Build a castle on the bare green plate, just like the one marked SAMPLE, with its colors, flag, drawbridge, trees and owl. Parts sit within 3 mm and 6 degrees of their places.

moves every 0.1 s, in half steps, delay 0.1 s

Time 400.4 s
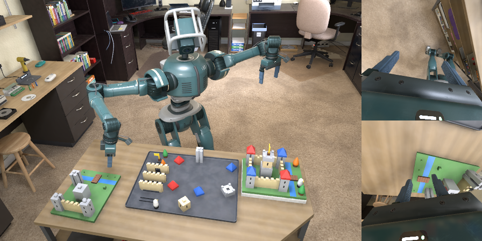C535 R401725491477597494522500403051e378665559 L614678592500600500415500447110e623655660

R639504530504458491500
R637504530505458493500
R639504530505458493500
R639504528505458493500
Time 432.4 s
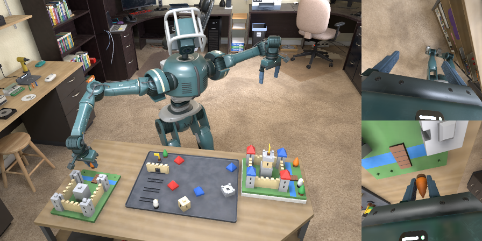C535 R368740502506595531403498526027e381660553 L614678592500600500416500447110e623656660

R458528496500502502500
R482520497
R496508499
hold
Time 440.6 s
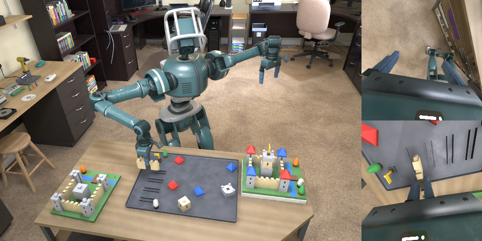C535 R441733493499600499477499403011e386666542 L614678592500600500415500447110e623656659

R401466475500502500500
R401466475
R401466475
R401468475
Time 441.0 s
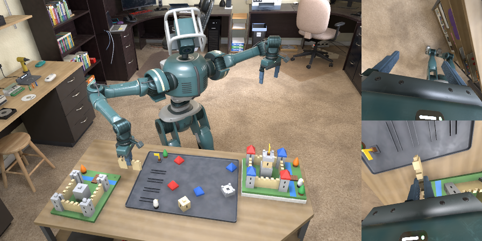C535 R420726488499600500476500403011e382660551 L614678592500600500416500447110e623656660

R401468475500502502500
R401468475
R403468475
R401472475500502500500
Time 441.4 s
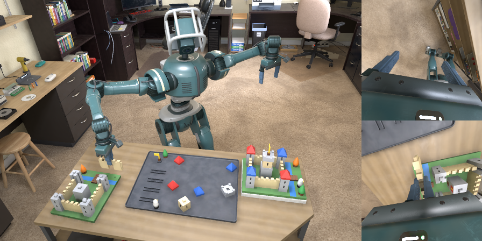C535 R399719483498600500475500403011e381658555 L614678592500600500416500447110e623656660

R401478475e503514486
R410492479
R428506482
R456522487
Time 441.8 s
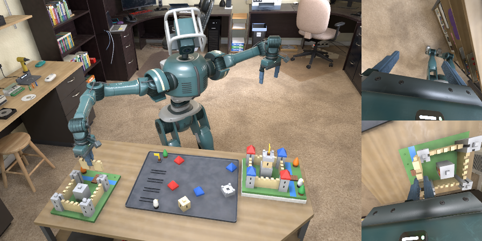C535 R379714478499600500474500403011e381660553 L614678592500600500416500447110e623656660

R483532493500502502500
R496524499
R500508500
hold
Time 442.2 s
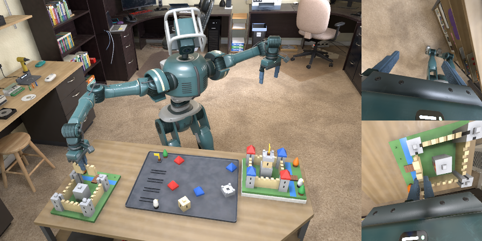C535 R373719477498600501473500404011e382661551 L614678592500600500416500447110e623656660

hold
R502502500
R504504499
R507506497
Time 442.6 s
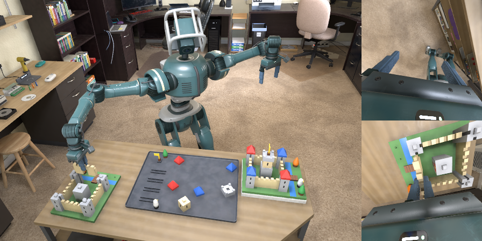C535 R373719477498600500473500404011e382661551 L614678592500600500416500447110e623656660

R507510497
R502512500
R500512500
R500510500
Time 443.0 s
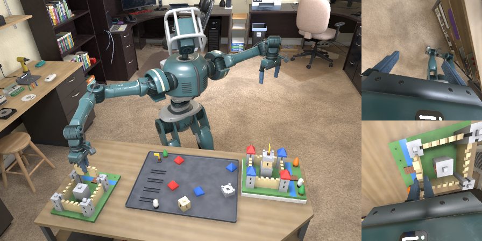C535 R374721476498600500473500404011e382661550 L614678592500600500416500447110e623656660

R500508500
hold
hold
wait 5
R500516500
